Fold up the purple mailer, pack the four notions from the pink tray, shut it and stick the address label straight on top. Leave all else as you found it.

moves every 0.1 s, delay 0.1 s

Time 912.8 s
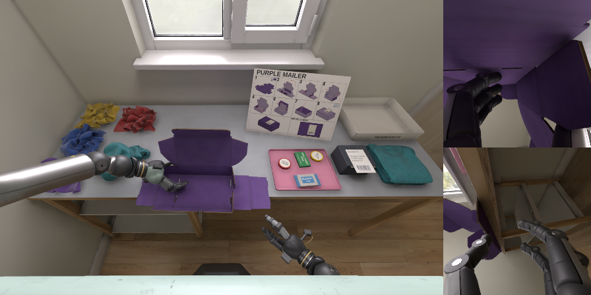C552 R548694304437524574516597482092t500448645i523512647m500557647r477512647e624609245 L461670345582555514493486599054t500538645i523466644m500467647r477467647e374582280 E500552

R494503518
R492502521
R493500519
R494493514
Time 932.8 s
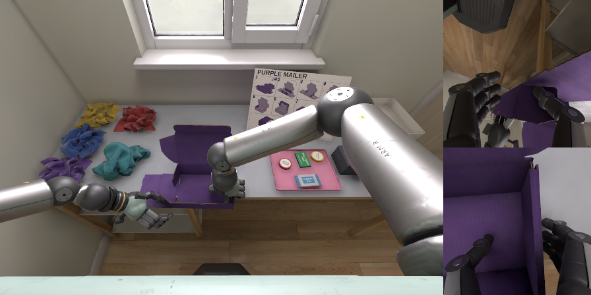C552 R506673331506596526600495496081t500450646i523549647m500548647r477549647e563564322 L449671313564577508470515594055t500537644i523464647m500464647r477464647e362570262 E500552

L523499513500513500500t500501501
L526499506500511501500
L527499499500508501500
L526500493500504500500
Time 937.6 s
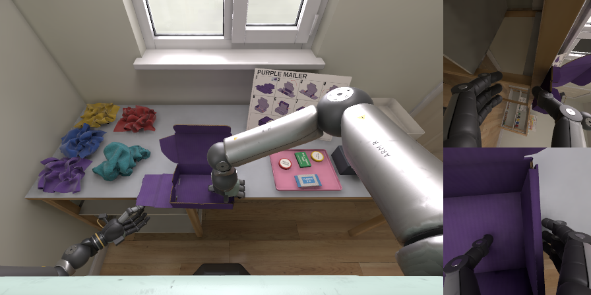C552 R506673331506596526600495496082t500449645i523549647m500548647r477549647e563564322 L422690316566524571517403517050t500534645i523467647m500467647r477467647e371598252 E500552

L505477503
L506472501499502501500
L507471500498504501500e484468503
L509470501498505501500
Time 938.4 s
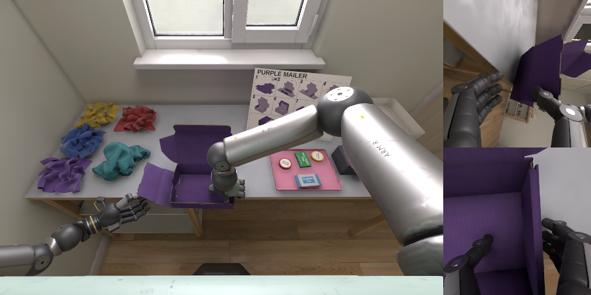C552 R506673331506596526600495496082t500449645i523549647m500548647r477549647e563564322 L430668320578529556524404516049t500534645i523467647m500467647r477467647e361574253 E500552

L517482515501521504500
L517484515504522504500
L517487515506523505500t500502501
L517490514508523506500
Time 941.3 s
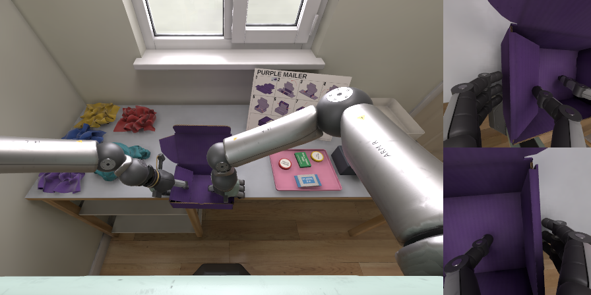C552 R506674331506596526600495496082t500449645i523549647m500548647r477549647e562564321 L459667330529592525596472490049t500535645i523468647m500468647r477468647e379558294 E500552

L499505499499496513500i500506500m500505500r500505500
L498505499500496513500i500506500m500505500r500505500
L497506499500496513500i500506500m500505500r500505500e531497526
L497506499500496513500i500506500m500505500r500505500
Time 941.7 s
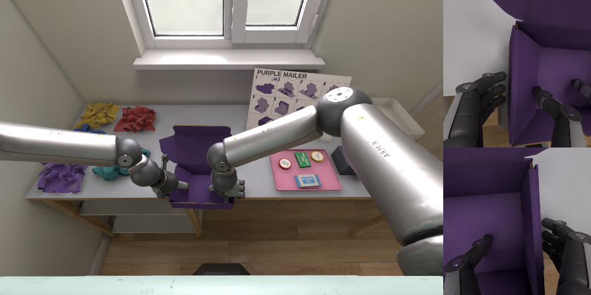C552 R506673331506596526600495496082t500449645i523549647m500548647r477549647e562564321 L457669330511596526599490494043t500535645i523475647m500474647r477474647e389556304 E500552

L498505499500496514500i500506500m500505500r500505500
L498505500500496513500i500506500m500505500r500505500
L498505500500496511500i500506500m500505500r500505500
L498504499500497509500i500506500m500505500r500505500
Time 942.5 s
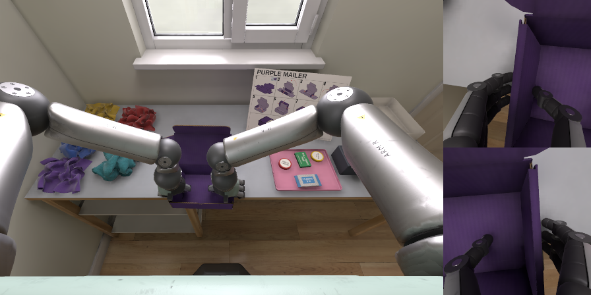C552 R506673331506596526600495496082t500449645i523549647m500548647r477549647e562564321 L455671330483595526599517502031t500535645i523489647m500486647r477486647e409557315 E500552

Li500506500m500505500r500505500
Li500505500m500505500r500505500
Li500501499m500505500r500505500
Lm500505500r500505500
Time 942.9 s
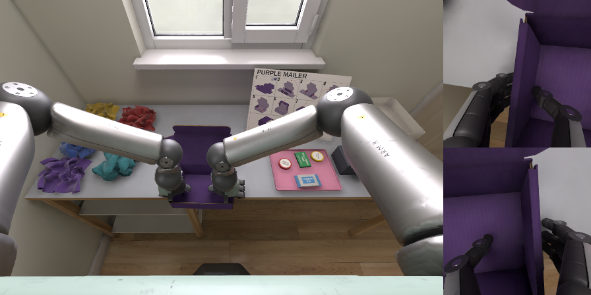C552 R506673331506596526600495496082t500449645i523549647m500548647r477549647e562564321 L455671330483595526599517502026t500535645i523493648m500491647r477491647e409557315 E500552

Lt500494499i500506498m500503499r500503499
Lt500480495i500513495m500508496r500508496
Lt500468488i500519491m500514492r500514492
Rt500501500 Lt500466486i500519490m500516491r500516491
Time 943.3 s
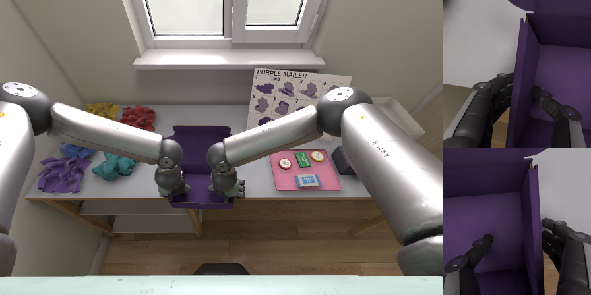C552 R506673331506596526600495496082t500449645i523549647m500548647r477549647e562564321 L455671330483595526599517502017t500529644i523495647m500494646r477494646e409557315 E500552

Lt500468487i500521490m500517492r500517492
Lt500477490i500520491m500516493r500517493
Li500521491m500516493
Rt500499501 Li500520490m500516492r500516492
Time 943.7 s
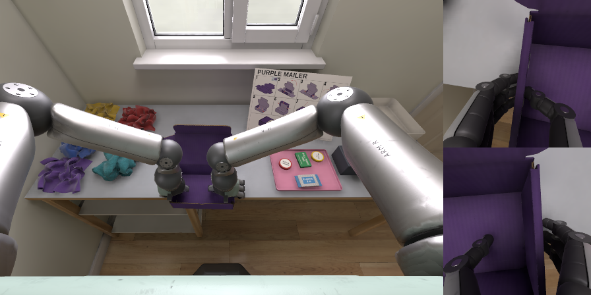C552 R506673331506596526600495496081t500450645i523549647m500548647r477549647e562564321 L454671330483595526598517502003t500520642i523499646m500499645r477499645e409557315 E500552

R503502499 L504499500500501498500i500520489r500516491
R503495499 L503501500500501497500
R501484499 L502502501500501496500
R500470499 L501502502500501496500
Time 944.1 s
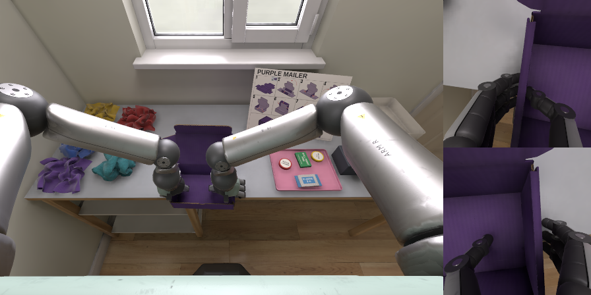C552 R507670330508596526600493495082t500449645i523549647m500548647r477549647e562562321 L454671329486596526599514501003t500520642i523500646m500499645r477499645e406557313 E500552

R500463500e499469503 L502503506500501497500
R500460501499500499500e497459502 L505503511500500498500e498502500
R501464503498500500500e501465500 L508503516e504502503
R501473506496500501500 L510503520e510503505
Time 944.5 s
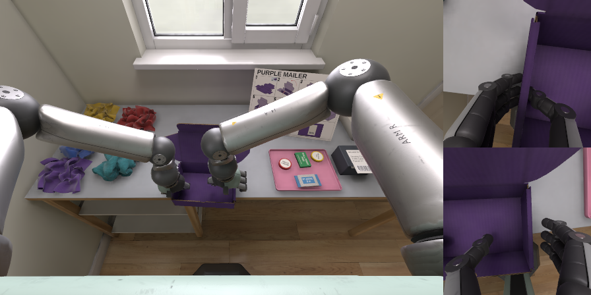C552 R507653331508597524600493496082t500449646i523549647m500548647r477549647e562547322 L457672335490596526599511501003t500521642i523501645m500500644r477499645e405557313 E500552

R502485509495499501500 L511503521e512502506
R502493512494499502500 L511503522500499500500e513502506
R501498514493499502500 L510503521e513501506
R501500514492499502500 L510503521500499500500
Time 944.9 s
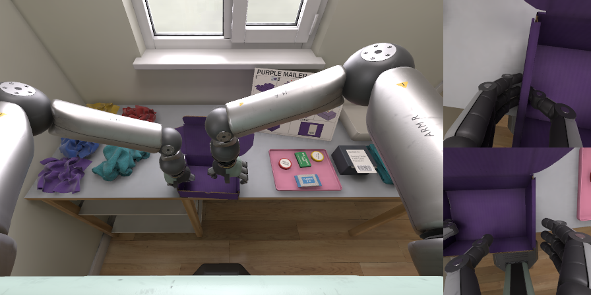C552 R507650337506599515600495498082t500449646i523549647m500548647r477549647e566544322 L461672344489596526599511502003t500521642i523501645m500500644r477499645e410557315 E500552

R500500514492499503500 L509504517
R501500514493499503500 L506506509
R501500514493499502500 L502508504
R501500515493499502500 L501509501t500475488i500516491m500513493r500513493
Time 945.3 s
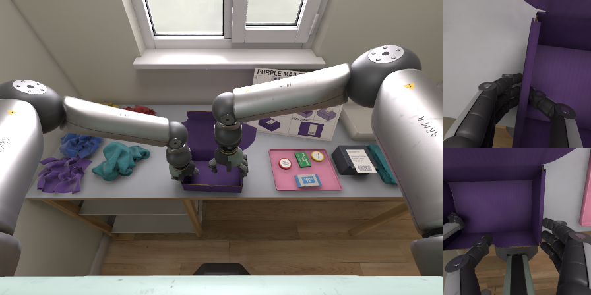C552 R507650342502600505600498500082t500449646i523549647m500548647r477549647e568545322 L463672348489596526599511502003t500521642i523501645m500500644r477499644e413557317 E500552

R500500512495499502500 L501510501
R501501506
hold
L500510501
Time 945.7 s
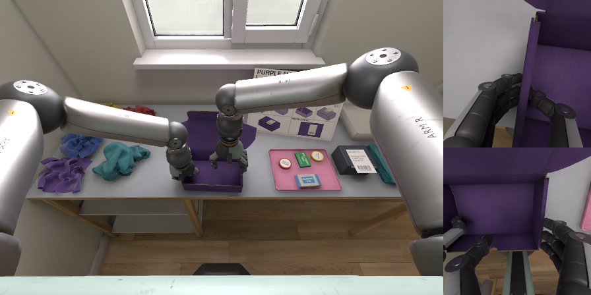C552 R507650345500600500600500501082t500449646i523549647m500548647r477549647e568546322 L463672348490596526599510502003t500520642i523501645m500500644r477499644e413557317 E500552

hold
L500510501499499500500
hold
R500499501
hold
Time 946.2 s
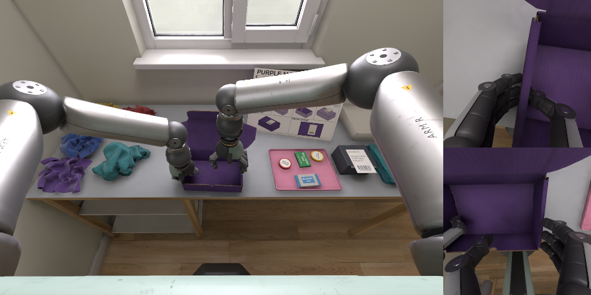C552 R507650345500600500600500501082t500449646i523549647m500548647r477549647e568546322 L463672348490596526599510502003t500520642i523501645m500500644r477499644e413557317 E500552

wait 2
L501509501t500487495i500509496m500507497r500507497
L501507501t500501500i500501500m500501500r500501500
L501506501i500499500m500499500r500499500
L501505501
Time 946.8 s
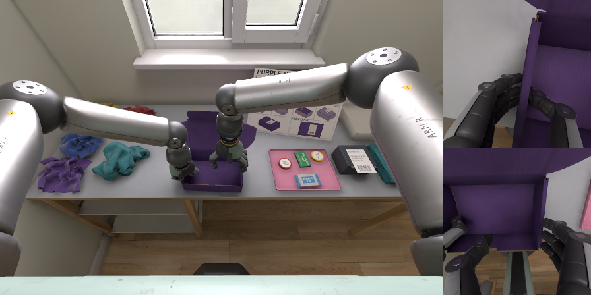C552 R507650345500600500600500501082t500449646i523549647m500548647r477549647e568546322 L463672348490596526599510502006t500522642i523500646m500499645r477498645e413558317 E500552

L502501500t500501500i500499499m500499499r500499499
L502498499
L503497499t500505501i500495500m500495500r500495500
L503498499t500512502i500486500m500484501r500485501
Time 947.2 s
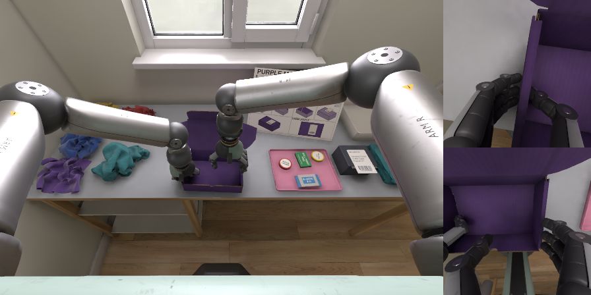C552 R507650345500600500600500501082t500449646i523549647m500548647r477549647e569545321 L463673348489596525599510503009t500524642i523498645m500497644r477496644e413558316 E500552

L504498500t500516503i500480501m500479502r500479502
Lt500511502i500481501m500481502r500482502
L502496499t500505501i500486501
L502492498499500499500t500500501
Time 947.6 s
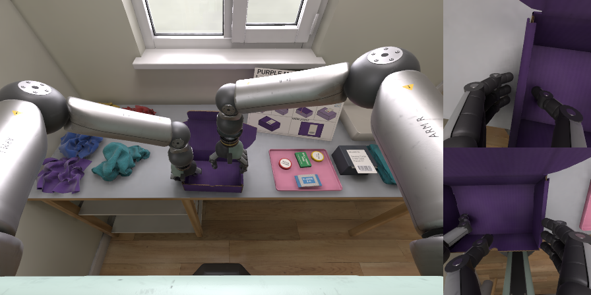C552 R507650345500600500600500501082t500449646i523549647m500548647r477549647e569545321 L464672348489596525599510503042t500536645i523478646m500476646r477476646e414557316 E500552

L501480497495500497500t500498500
L498469496492501495500t500497500
L499464496491501494500t500497500
L501467496490501495500t500497500
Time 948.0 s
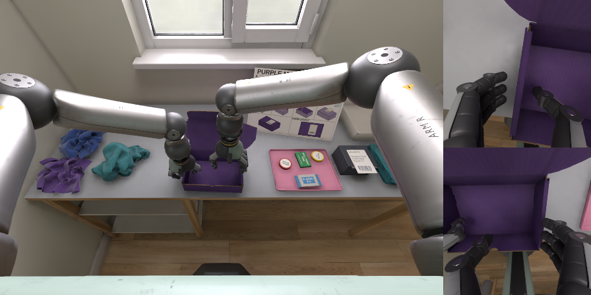C552 R507650345500600500600500501082t500449646i523549647m500548647r477549647e569545321 L464660346496599516600504501042t500534645i523474647m500474646r477475647e408550314 E500552

L506474496491501496500t500497500
L511483497492500498500t500497500
L515491496493500499500t500496500
L517495497494500500500
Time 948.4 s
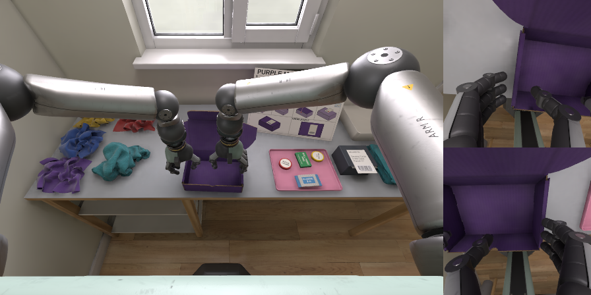C552 R507650345500600500600500501082t500449646i523549647m500548647r477549647e569545321 L469652345500600504600500500039t500531645i523474647m500474646r477475647e409546315 E500552

L511499497496500500500t500496500
hold
L500499499
hold
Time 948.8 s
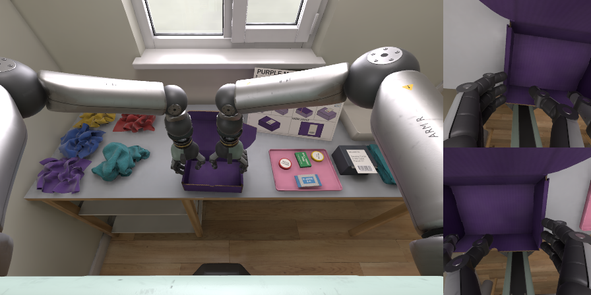C552 R507650345500600500600500501082t500449646i523549647m500548647r477549647e568545321 L471652344500600500600500500036t500528645i523474647m500474646r477475647e411547316 E500552

hold
hold
R502505496500502500500 L502505498500502501500
R502511493500504500500 L503511496500504501500
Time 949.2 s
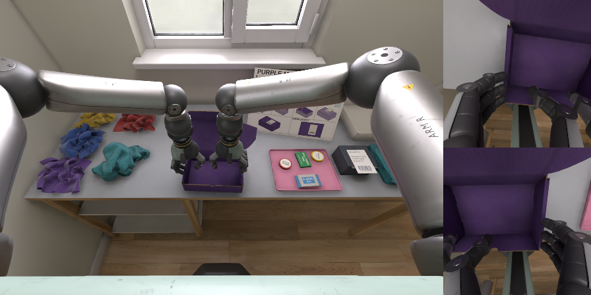C552 R507651344500600500600500500082t500449646i523549647m500548647r477549647e569546321 L471653344500600500600500499035t500528645i523474647m500474646r477475647e412547316 E500552

R502512494500504501500 L502512496
R501510496 L501509498500502500500
R500509497500501500500 L500508498
R500508498 L500509498
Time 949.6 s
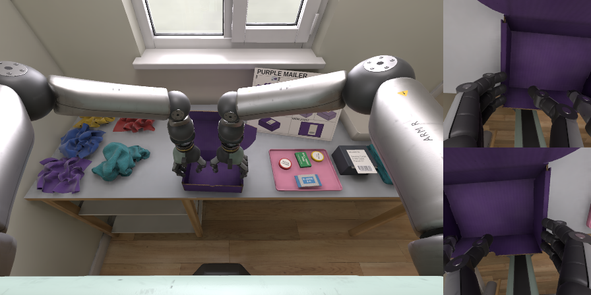C552 R507656343500600500600500495082t500449646i523549647m500549647r477549647e569550322 L472657344499600500600501495035t500528645i523475646m500475646r477475646e413549317 E500552

R500507500 L500511499
R500509500 L500514499i500499501r500498501
R501509500t500500499 Lm500498501r500497502
R501509500i500499500 Li500498502m500497502
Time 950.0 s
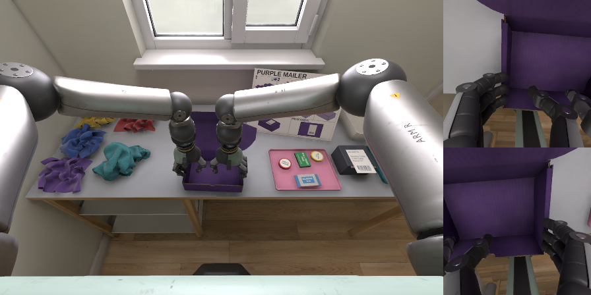C552 R507657344502600500600498495083t500449645i523550647m500549646r477550646e567551323 L472658345498600501600502495034t500528645i523476645m500476645r477476645e415550319 E500552

Li500497502r500496503
Lr500495503
Ri500498500r500499501 Lm500496503
R502506500t500498500i500500501m500502501r500501501 L500510499t500498500i500499502m500498502r500498502
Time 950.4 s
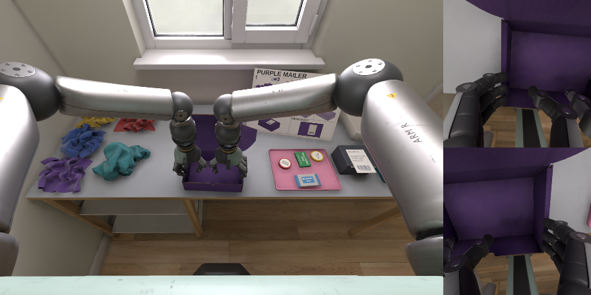C552 R507657344503600500600497495083t500449645i523550646m500549646r477550646e566550323 L472657345497600500600503496034t500528645i523475646m500475646r477476646e415550319 E500552

R502494500t500497500i500502500m500503501r500502501 L500500499i500499501m500499501r500498501
R505481499500503503500m500504501r500503501 L499488498500499497500t500490498i500503500m500503500r500503500
R513475498502513504500i500502500m500502500r500502500 L495480498500494496500t500483495i500508498m500508498r500508498
R523478494503524504500 L489478495499488495500t500482493i500510497m500510497r500510497
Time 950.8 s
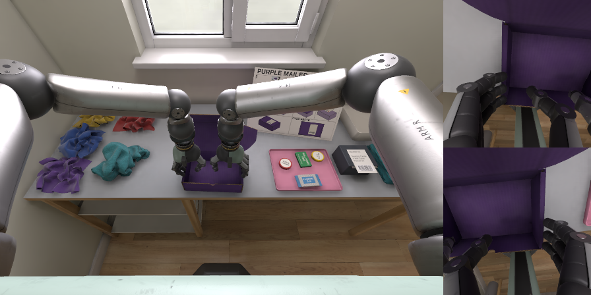C553 R510650342500600500599500487088t500447645i523551647m500552647r477552647e573547320 L471653343500600500600500499025t500520644i523477646m500477646r477478646e411547315 E500552

R533485492503535503500 L483484494498481494500t500504501i500500501m500500501r500499501
R540491492502542503500 L478490496498476492500m500496502e464500482
R542494493502545504500e548503484 L475494497498474491500i500495502
R542494494503545504500m500499500e543499482 L475494497498473492500
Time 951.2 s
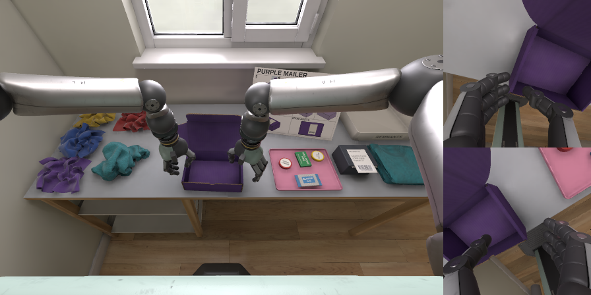C552 R528645340496600507568507427089t500447645i523552647m500553647r477552647e593547315 L461647342513599499592488537027t500522644i523478647m500478647r477477647e396546308 E500552

R542493494503546503500e539500481 L475494496498473492500
R542494493503546503500 L474495494497473492500
R541495497503545503500 L475494495497473491500
R540497502502544503500 L475494496498473491500
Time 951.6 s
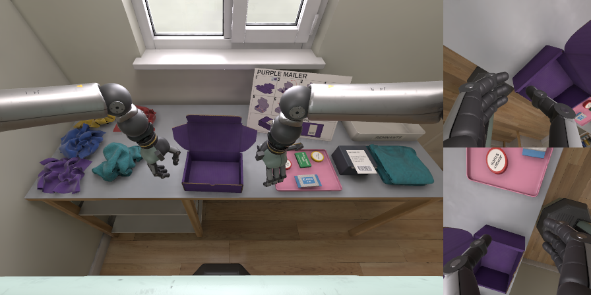C552 R547643339498599513506513401088t500447645i523552647m500552647r477552647e610548306 L450646341525597503567480572029t500524645i523477647m500477647r477477647e380549295 E500552

R538498509501543503500 L475494496498473492500
R538500514501543504500 L475494496498473492500
R535502520500542504500e512503490 L476495496498474492500
R535504525500542504500e506503495 L477495496498475492500
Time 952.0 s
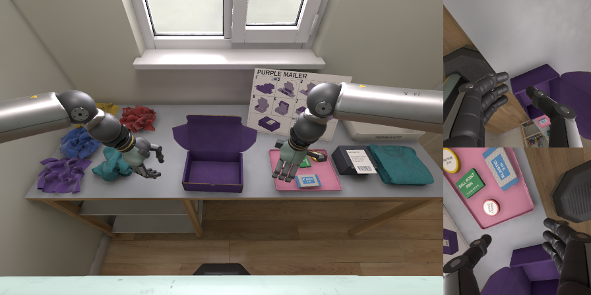C552 R561644345501599513450512414088t500447645i523552647m500552647r477552647e619551299 L440644340533594511534477591029t500524645i523477647m500477647r477477647e368552280 E500552

R533505529500540504500e502505499 L487496497498485495500
R533506531500540504500e499506501 L496499498
R533505530499538504500 L501499500500500500500
R534507528499537504500
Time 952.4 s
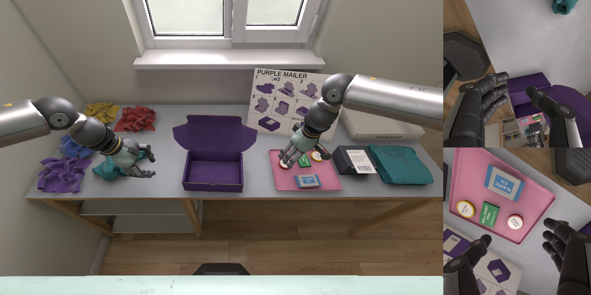C552 R578647360502599510406505466088t500446645i523552647m500552647r477552647e620552298 L437643339535593514521478595029t500524645i523477647m500477647r477477647e365552275 E500552

R532510521498528503500
R530514513496518502500
R529518506494510501500
R526520501494503501500
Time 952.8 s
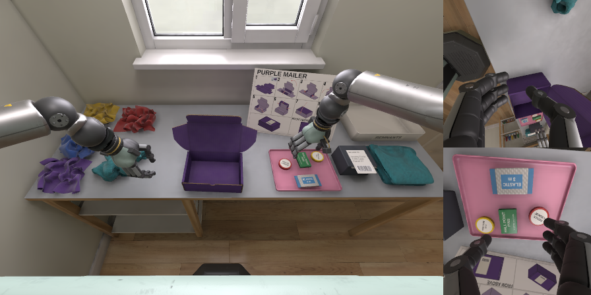C552 R590653365501600503401501489088t500446645i523552647m500552647r477552647e617556300 L437643339535593514521478595029t500524645i523477647m500477647r477477647e365552275 E500552

R515513499
R505503499499500500500
hold
hold
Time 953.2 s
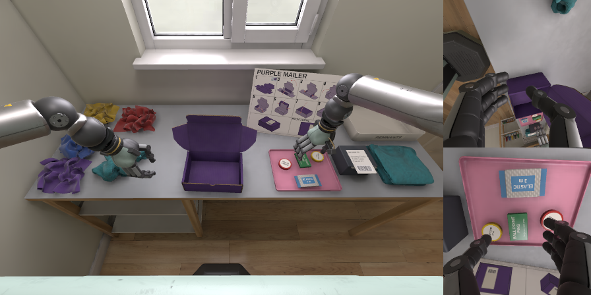C552 R593656365500600500401500490088t500446645i523552647m500552647r477552647e616558301 L437643339535593514521478595029t500524645i523477647m500477647r477477647e365552275 E500552

R500499499
hold
hold
R500499498
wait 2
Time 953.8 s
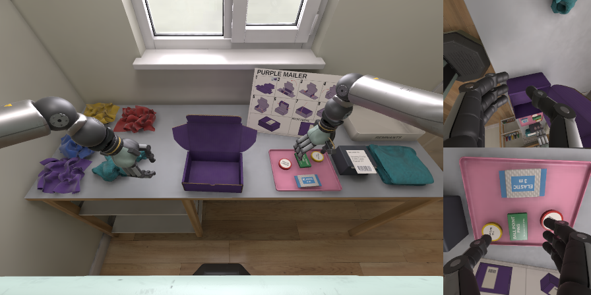C552 R593656365500600500401500490088t500446645i523552647m500552647r477552647e616558301 L437643339535593514521478595029t500524645i523477647m500477647r477477647e365552275 E500552

hold
R500507500t500503500i500497500m500497500r500497500
R499514501t500505500i500493500m500494500r500494500
R499517501i500490500m500491500r500490500
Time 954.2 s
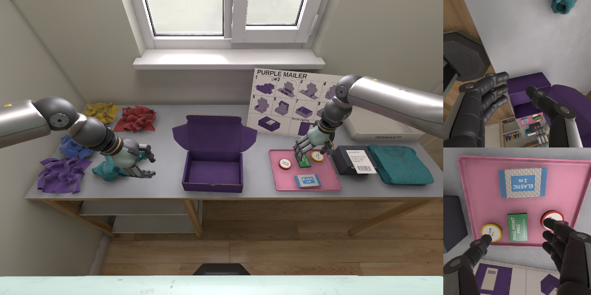C552 R593660366500600500401500490082t500449645i523548647m500548647r477549647e615560301 L437643339535593514521478595029t500524645i523477647m500477647r477477647e365552275 E500552

R500515501500501501500i500495500m500495500r500495500
R500515500t500502500i500495500m500495500r500495500
R500516501t500502500
R500516501t500503500i500498500
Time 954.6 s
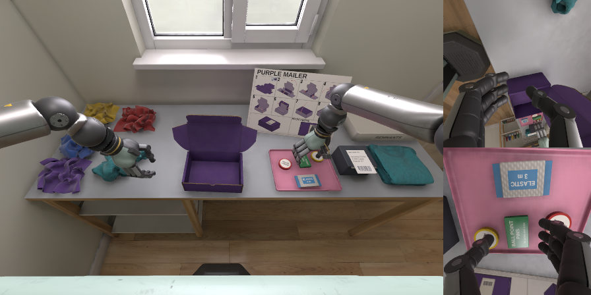C552 R593667367499600499400499490075t500451645i523543647m500543647r477544647e613563303 L437643339535593514521478595029t500524645i523477647m500477647r477477647e365552275 E500552

R500516500t500504500
R500516500501500501500t500501500
R500516499t500506500i500497500m500496500r500496500
R500514498t500512500i500493500m500493500r500493500
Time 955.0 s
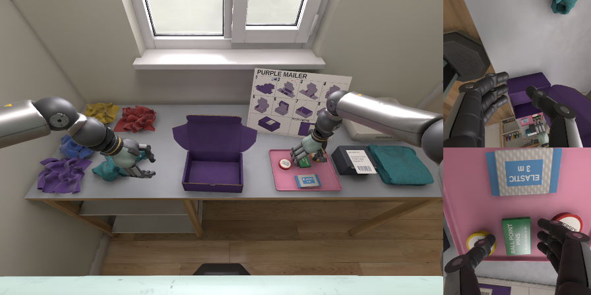C552 R593672368499600501400500491071t500453644i523542647m500542647r477542647e611567304 L437643340535593514521477595029t500524645i523477647m500477647r477477647e366552276 E500552

R500513498499500501500t500516499i500492499m500492499r500492499
Rt500503501i500502500m500502500r500502500
Rt500503502m500505500
hold
